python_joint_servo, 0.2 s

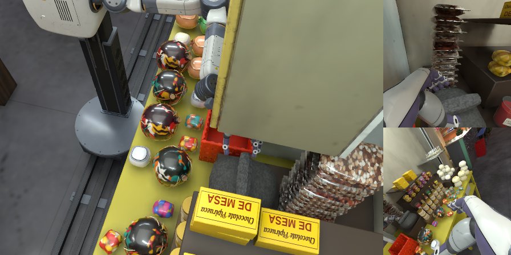R joints 72 39 -23 114 -89 80 -97, 472 -78 590, -19 87 -45, 98 16 -9, 96, tips 15 -12 123, 21 106 124, 4 106 125, -13 107 122, -28 104 102. L joints 41 99 -50 92 36 -52 127, 504 743 352, 67 17 -72, 6 -98 -18, 69, tips 15 -5 124, 21 -88 126, 4 -89 125, -13 -89 122, -27 -87 110. Torso joints 822. Base. Camera 1016 662 1347, -49 -8 -87, -21 98 4
right.servo_j([1.255, 0.687, -0.406, 1.986, -1.557, 1.401, -1.690])
right.gripper.move(0.096)
right.move_thumb(0.015, -0.012, 0.123)
right.move_index(0.021, 0.106, 0.124)
right.move_middle(0.004, 0.106, 0.125)
right.move_ring(-0.013, 0.107, 0.122)
right.move_little(-0.028, 0.104, 0.102)
left.servo_j([0.719, 1.726, -0.870, 1.611, 0.621, -0.903, 2.224])
left.gripper.move(0.069)
left.move_thumb(0.015, -0.005, 0.124)
left.move_index(0.021, -0.088, 0.126)
left.move_middle(0.004, -0.089, 0.125)
left.move_ring(-0.013, -0.089, 0.122)
left.move_little(-0.027, -0.087, 0.110)
torso.move(0.822)
base.move(0.000, 0.000, 0.000)

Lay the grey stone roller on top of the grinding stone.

right.servo_j([1.263, 0.683, -0.408, 1.979, -1.557, 1.404, -1.690])
left.servo_j([0.691, 1.760, -0.790, 1.754, 0.637, -1.028, 2.256])
left.move_thumb(0.015, -0.004, 0.124)
left.move_index(0.021, -0.089, 0.126)
left.move_ring(-0.012, -0.089, 0.122)
left.move_little(-0.028, -0.091, 0.108)
torso.move(0.820)
